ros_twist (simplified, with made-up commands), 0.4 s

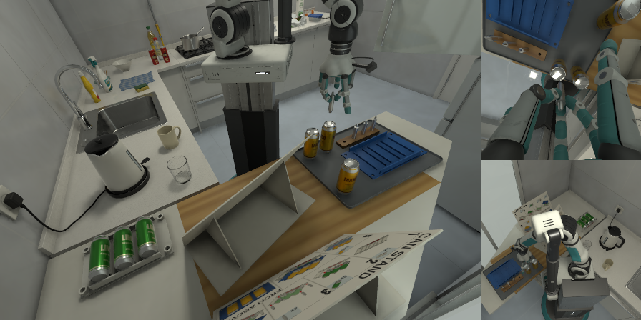R 194 381 251, 0 0 -100, 12 -99 0, 9, tips 0 -12 145, 95 -31 143, 7 10 146, -8 11 146, -90 -29 145. Camera 942 301 637, -69 -28 -67, -26 96 -13

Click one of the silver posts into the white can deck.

twist: {linear: {x: 0.140, y: -0.190, z: 0.039}, angular: {x: 0.01, y: -0.02, z: -0.19}}
gripper: {position: 0.021}
thumb: {thumb_x: 0.000, thumb_y: 0.000, thumb_z: 0.000}
index: {index_x: 0.000, index_y: 0.000, index_z: 0.000}
middle: {middle_x: 0.000, middle_y: 0.000, middle_z: 0.000}
ring: {ring_x: 0.000, ring_y: 0.000, ring_z: 0.000}
little: {little_x: 0.000, little_y: 0.000, little_z: 0.000}
